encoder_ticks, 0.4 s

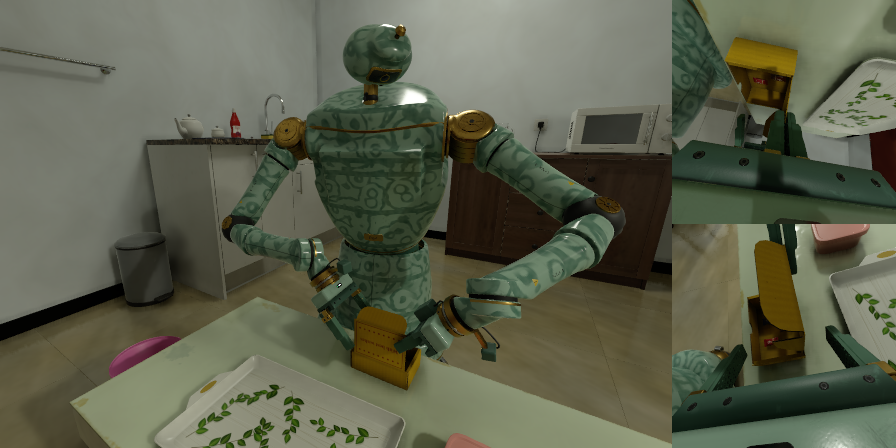R joints 56 29 -72 112 -156 57 -23, 461 41 89, 13 67 -73, 98 -20 0, 108. L joints 70 51 -72 99 120 -65 -60, 506 140 104, -18 -68 -71, 97 -26 0, 3. Torso joints 21. Base. Camera 1045 196 495, -91 -33 -26, -34 94 -1
2689,2380,1224,3322,274,2699,1785,108,2847,2630,1229,3177,3413,1308,1364,3,21,0,0,2048

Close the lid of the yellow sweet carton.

2630,2354,1208,3257,213,2657,1804,108,2847,2630,1229,3177,3413,1308,1364,0,21,0,0,2048
